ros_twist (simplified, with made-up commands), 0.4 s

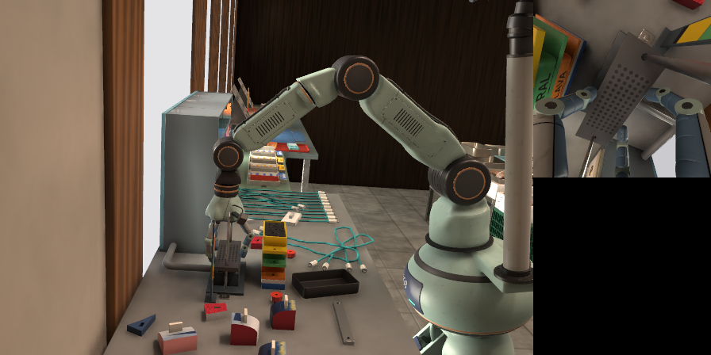R 547 56 72, 0 1 -100, 100 1 0, 75, tips 0 -48 147, 38 22 147, -38 23 147. Base. Camera 468 1254 577, -1 -97 -25, -100 0 7

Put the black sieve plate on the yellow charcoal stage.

twist: {linear: {x: 0.000, y: 0.000, z: 0.106}, angular: {x: 0.00, y: 0.00, z: 0.00}}
gripper: {position: 0.060}
thumb: {thumb_x: 0.000, thumb_y: 0.000, thumb_z: 0.000}
index: {index_x: 0.000, index_y: 0.000, index_z: 0.000}
middle: {middle_x: 0.000, middle_y: 0.000, middle_z: 0.000}
cmd_vel: {linear: {x: 0.000, y: 0.000}, angular: {z: 0.000}}
